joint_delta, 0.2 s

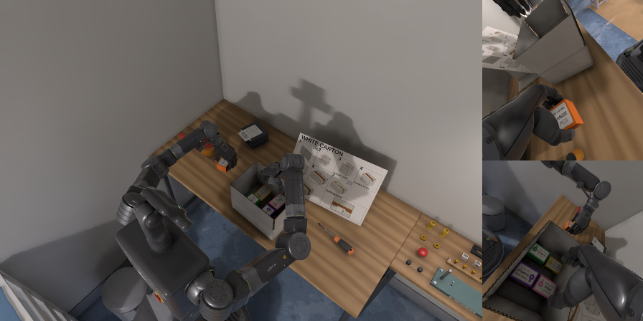R joints 77 9 -53 65 80 -92 -41, 531 10 1041, 0 -14 -99, -1 99 -14, 76, tips 15 1 124, 21 93 125, 4 93 125, -12 93 122, -27 94 107. L joints 53 42 -36 66 80 -88 -65, 532 331 899, -3 13 -99, -26 96 14, 50, tips 15 -13 125, 21 -78 125, 4 -78 125, -13 -77 121, -28 -75 109. Torso joints 328. Base. Camera -127 -521 2273, 42 46 -78, 71 -70 -3

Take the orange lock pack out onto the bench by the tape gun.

R500499501497501501497499t500500500i500500500m500499500r500500500l500500500 L500500500498500500498485t499481497i500509499m500506499r500503500l500501500
